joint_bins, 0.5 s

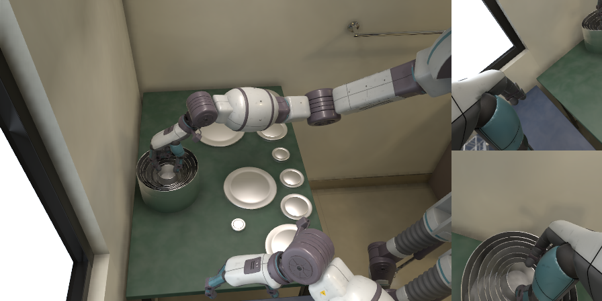R joints 59 19 -32 80 27 -71 30, 878 -122 116, 0 16 -99, 100 0 0, 22, tips 21 29 153, 22 88 154, 9 56 79. L joints 31 52 -12 127 40 -86 35, 599 324 213, 1 -1 -100, -100 1 -1, 119, tips 21 14 152, 30 -130 154, 5 -130 155. Torso joints 525. Base. Camera 607 755 1141, 6 -69 -72, -100 -9 0

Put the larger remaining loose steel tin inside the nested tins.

125 127 128 124 127 134 127 15 128 128 128 128 128 128 128 128 128 128 128 128 128 128 128 128 255 128 128 128 128 128 128 128 128 128 128 128 128 128
